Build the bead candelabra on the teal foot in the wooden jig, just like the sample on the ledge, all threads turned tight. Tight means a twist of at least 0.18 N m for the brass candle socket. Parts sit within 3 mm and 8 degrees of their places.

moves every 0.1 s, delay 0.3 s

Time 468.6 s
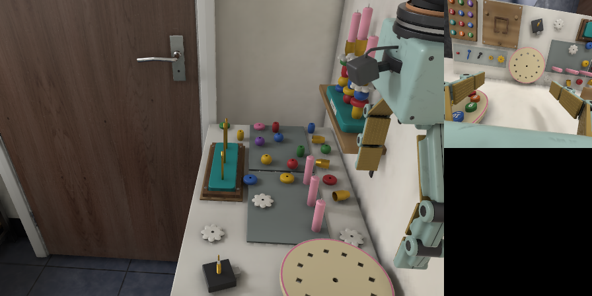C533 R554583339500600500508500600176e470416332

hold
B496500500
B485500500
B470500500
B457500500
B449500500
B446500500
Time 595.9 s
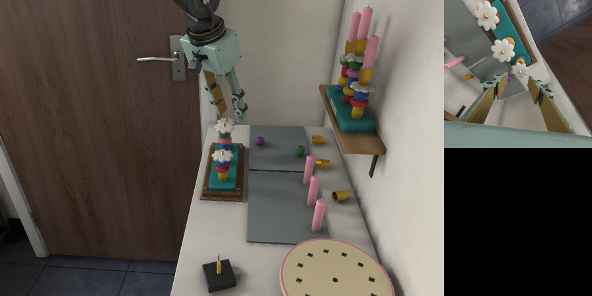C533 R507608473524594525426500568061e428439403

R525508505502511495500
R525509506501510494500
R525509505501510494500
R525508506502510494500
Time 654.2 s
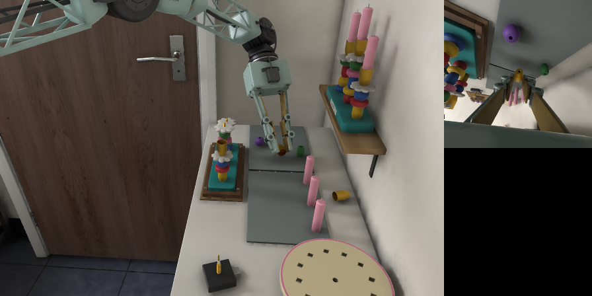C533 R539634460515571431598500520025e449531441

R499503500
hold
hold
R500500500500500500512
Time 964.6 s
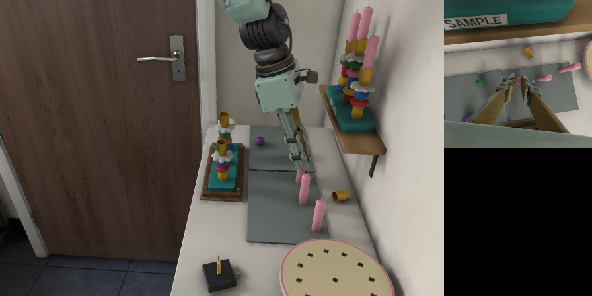C533 R549628436532594489467500406018e453464401

R500504500
R501512500
R500510501
R500506501
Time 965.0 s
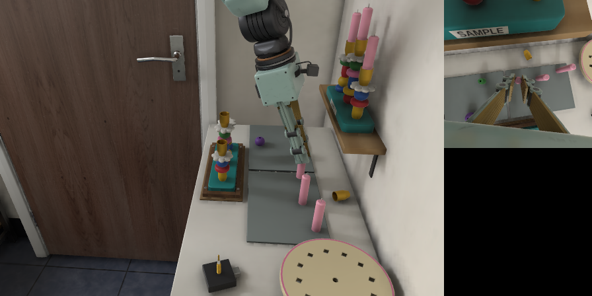C533 R549624436532594489467500406018e452462401

hold
hold
hold
R500500500500500500511
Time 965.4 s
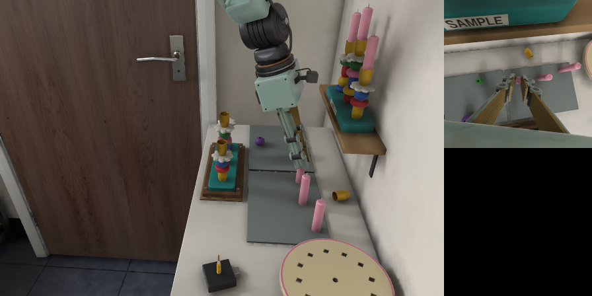C533 R549628436532594488467500406018e453464401

hold
hold
hold
hold
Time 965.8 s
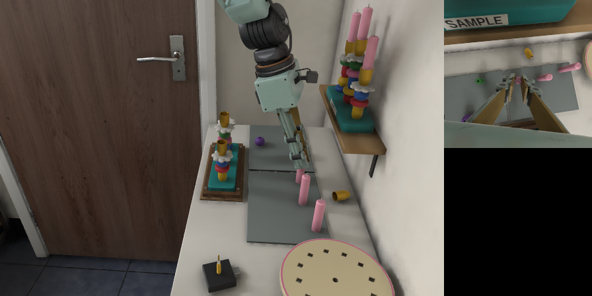C533 R549628436532594489467500406025e453464401

hold
R500484500
R500468499500500500506
R499467499
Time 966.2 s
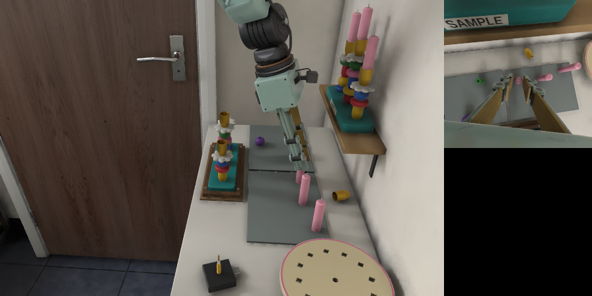C533 R549628436532594489467500406030e453464401

R499481500
R500494500
hold
hold
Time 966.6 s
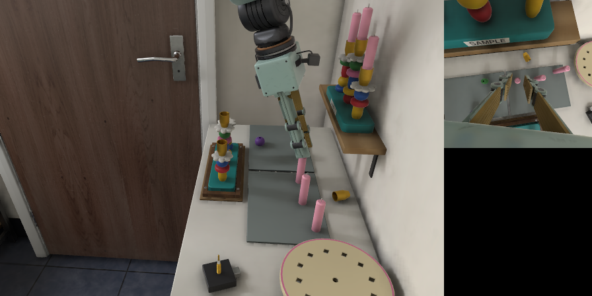C533 R549616436532594489467500406036e449457399

hold
hold
hold
R500515500
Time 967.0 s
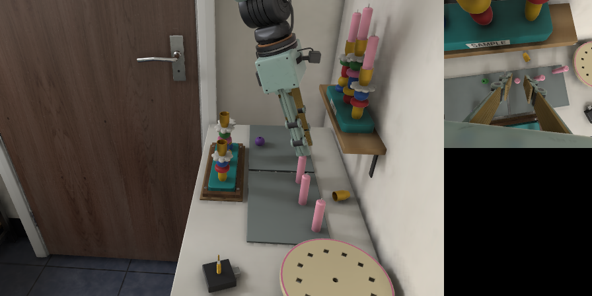C533 R549616436532594489467500406036e449456399

R500529501
R501532501
R500522500
R500510500
hold
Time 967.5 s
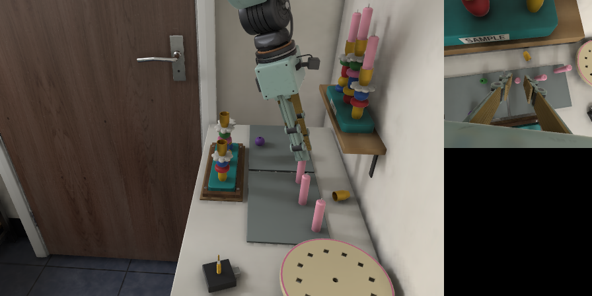C533 R549624436532594488467500406036e452462401

hold
R499499500500500500478
hold
hold
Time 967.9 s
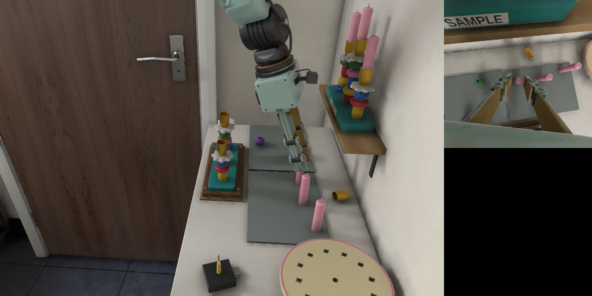C533 R549628436532594489467500406036e453464401

hold
hold
hold
R500501500500500500493
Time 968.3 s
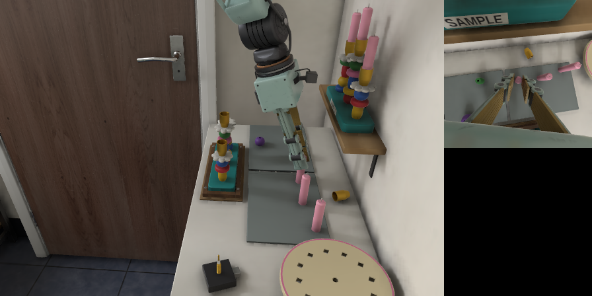C533 R549628436532594488467500406019e453464401

R500501500500500500504
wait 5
R500491500
R500484500
R500490500
R501504500
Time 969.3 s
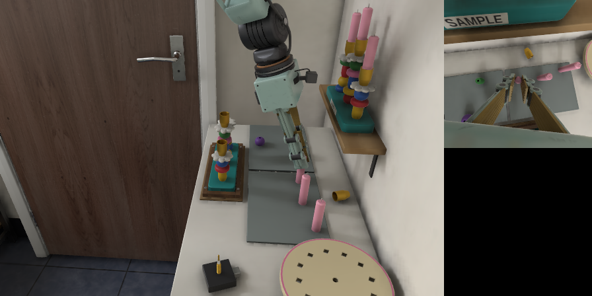C533 R549627436533594489467500406018e452463401

R501512500
R500509500
R500506500
hold
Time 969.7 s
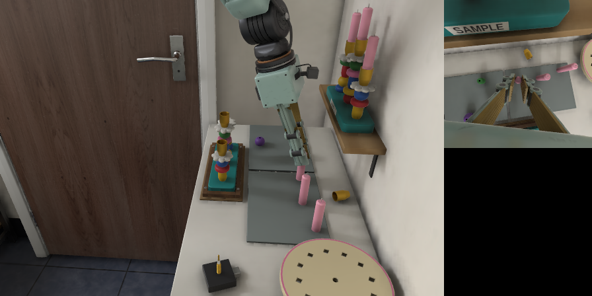C533 R549626436532594488467500406018e452463401

hold
R500500500500500500511
hold
hold
hold
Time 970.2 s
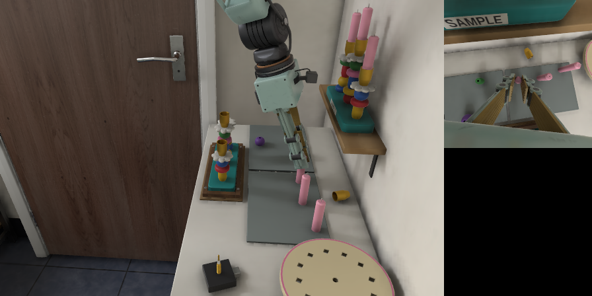C533 R549628436532594489467500406018e453464401

hold
hold
hold
hold
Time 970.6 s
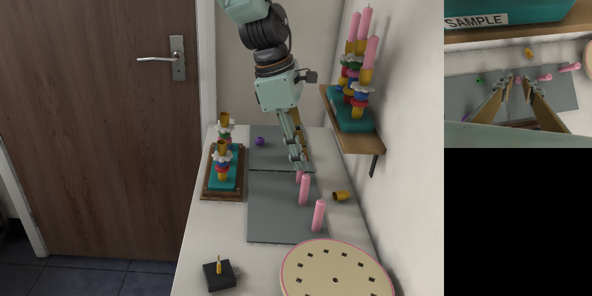C533 R549628436532594488467500406030e453464401

R500483500
R500468500500500500506
R499467500
R500481500
R500493500
hold
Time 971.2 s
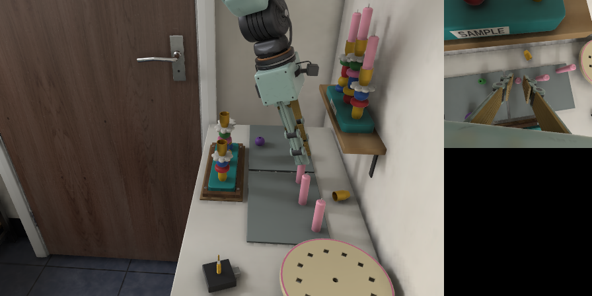C533 R549619436533594489467500406035e449457399

hold
hold
hold
hold
